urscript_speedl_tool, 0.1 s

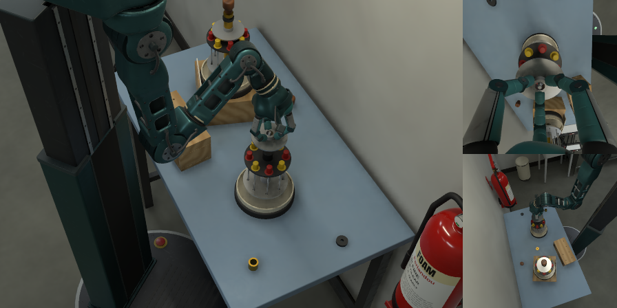R 110 1233 1036, 1 100 0, -94 0 35, 21, tips 0 -19 152, 16 9 152, -16 9 152. Base. Camera 1503, 1 79 62, 100 -1 0

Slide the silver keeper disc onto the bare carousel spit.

speedl(in_tool([-0.003, -0.002, 0.073, 0.00, 0.00, 0.00]), a=5)
rq_move(244)
set_thumb([0.000, 0.000, 0.000])
set_index([0.000, 0.000, 0.000])
set_middle([0.000, 0.000, 0.000])
set_base([0.000, 0.000, 0.00])
